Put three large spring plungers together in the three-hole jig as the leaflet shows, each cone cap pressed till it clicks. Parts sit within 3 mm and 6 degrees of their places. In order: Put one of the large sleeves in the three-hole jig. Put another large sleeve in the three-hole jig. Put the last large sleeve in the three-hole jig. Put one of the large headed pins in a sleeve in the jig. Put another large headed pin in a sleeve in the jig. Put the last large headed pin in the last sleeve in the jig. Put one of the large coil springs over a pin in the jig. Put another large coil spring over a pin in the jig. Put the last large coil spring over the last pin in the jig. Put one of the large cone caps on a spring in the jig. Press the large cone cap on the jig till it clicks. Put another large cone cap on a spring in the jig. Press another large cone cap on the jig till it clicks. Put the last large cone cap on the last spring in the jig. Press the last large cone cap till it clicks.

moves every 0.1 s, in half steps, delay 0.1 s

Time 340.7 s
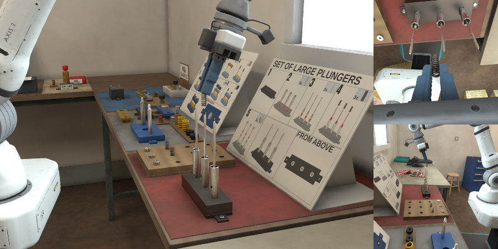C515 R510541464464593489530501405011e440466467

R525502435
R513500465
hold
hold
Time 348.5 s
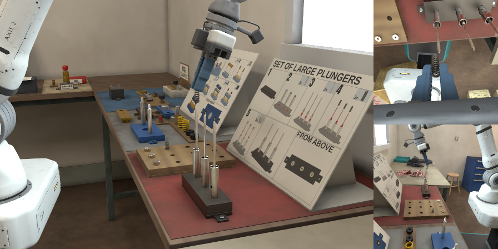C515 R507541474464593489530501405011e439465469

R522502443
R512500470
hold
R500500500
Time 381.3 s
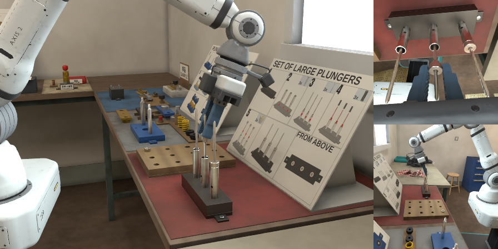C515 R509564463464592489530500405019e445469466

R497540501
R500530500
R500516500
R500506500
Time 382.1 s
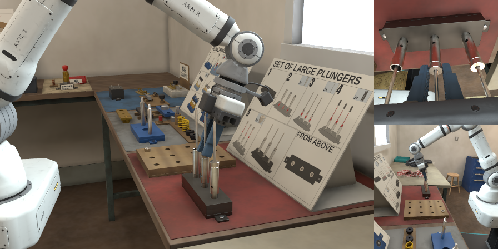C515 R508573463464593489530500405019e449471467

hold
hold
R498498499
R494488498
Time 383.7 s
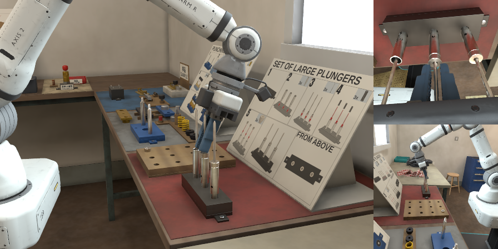C515 R507570462464593489530500405013e447470466

R500524500
R500526500
hold
hold
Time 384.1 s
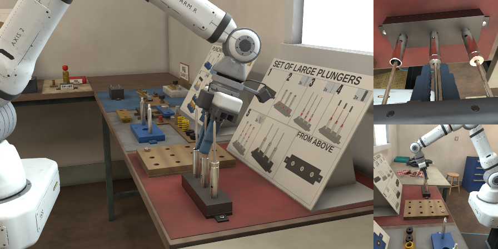C515 R507571463464593489530500405013e448470466

hold
R498510499
R498498499500500500513
R498496499
R498496499500500500500
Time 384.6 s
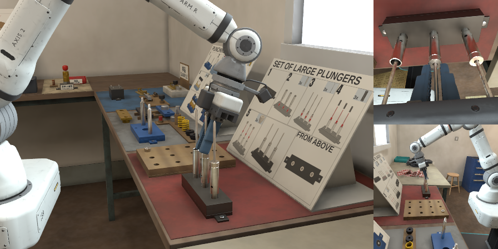C515 R507571463464593489530500405017e447470466

hold
hold
R505508503
R510516504
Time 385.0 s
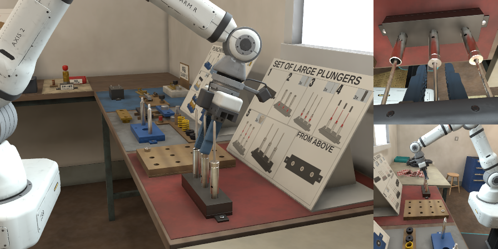C515 R507571462464593489530500405026e447470466

R508516503
hold
hold
R500500500500500500474
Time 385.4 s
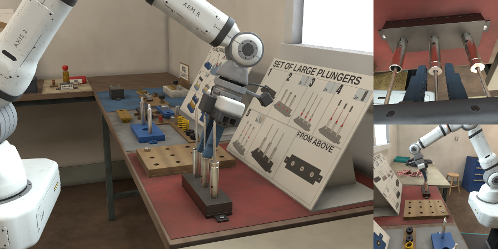C515 R508573463464593489530500405026e449472467

hold
hold
hold
R500498500
R500490500
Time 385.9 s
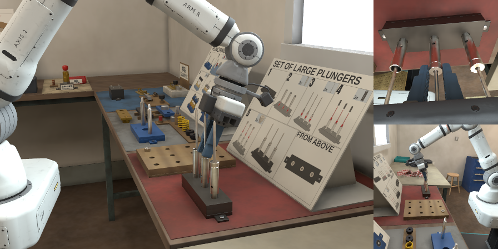C515 R508573463464593489530500405019e449472466

R500484500
R500486500
R500494500
hold
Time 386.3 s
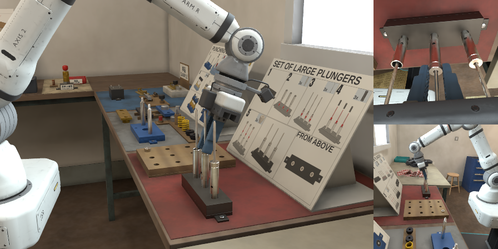C515 R508571463464593489530500405019e448471467

hold
R500506500
R500514500
R500512500
R500506500500500500513
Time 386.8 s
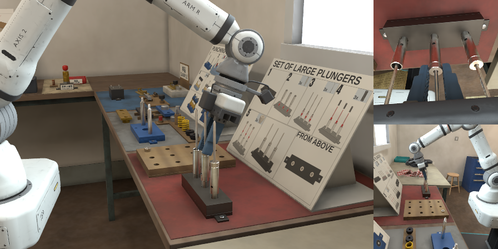C515 R508572463464593489530500405019e449471467

hold
hold
hold
hold
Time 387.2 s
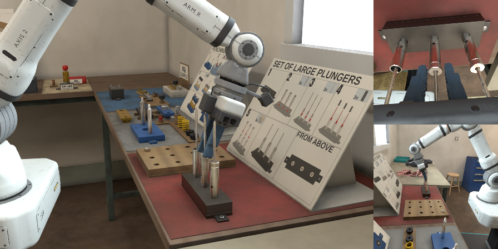C515 R509573463464593489530500405029e449472467

hold
R502498501
R521492508
R538488522
R532488554
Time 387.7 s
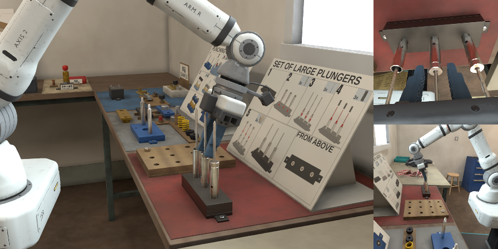C515 R510572463464593489530500405032e450472467

R507492583
R482494603
R468500603
R454508599
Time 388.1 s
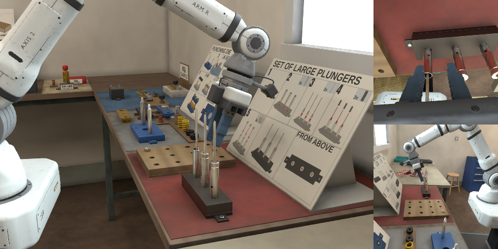C515 R513571478464593489530500405032e452474473

R444514592
R437520585
R431524579
R429528575
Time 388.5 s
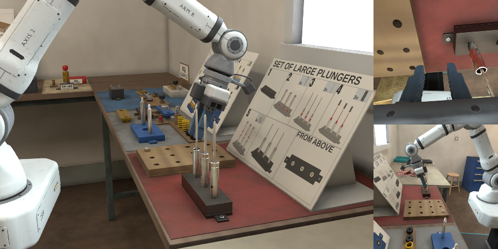C515 R502573497464593488530500405032e446471481

R427528574
R425528573
R424528575
R425526573
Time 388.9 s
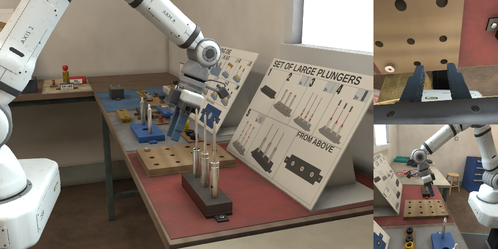C515 R487579513464593488530500405032e440469488

R429526571
R442522558
R458516544
R476508523
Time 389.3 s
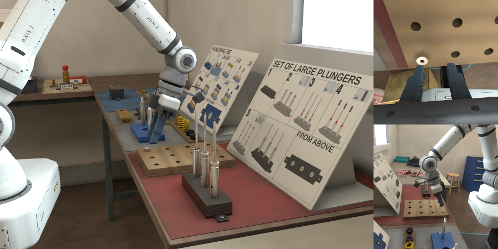C515 R473585527464593488531500405032e436469495

hold
hold
hold
hold
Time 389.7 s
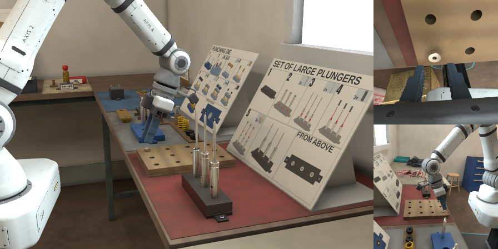C515 R470586530464593489530500405032e435469496

R502514501
R502530501
R500534500
R500526500
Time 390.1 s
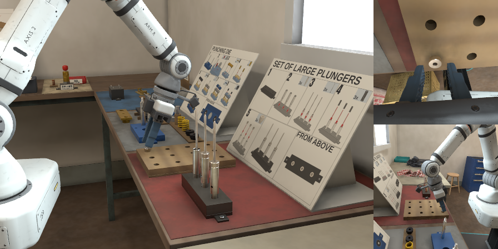C515 R470589530464593489530500405032e437470497

R500514500
hold
hold
R498500499500500500468
hold
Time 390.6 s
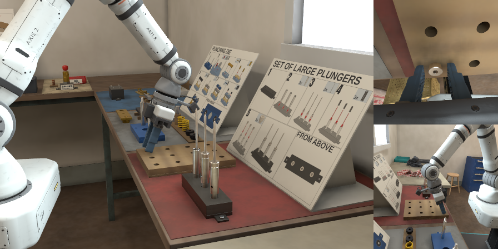C515 R470592530464593489530500405032e438471498

hold
R500498500
hold
hold
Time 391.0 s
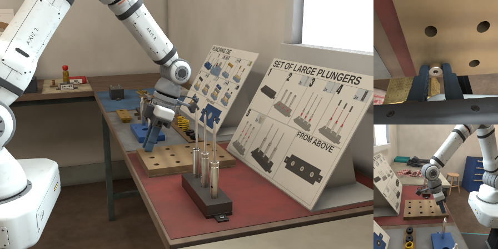C515 R470592530464593489530500405019e438471498

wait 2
R501474498
R505444492
R521422471
R537420450
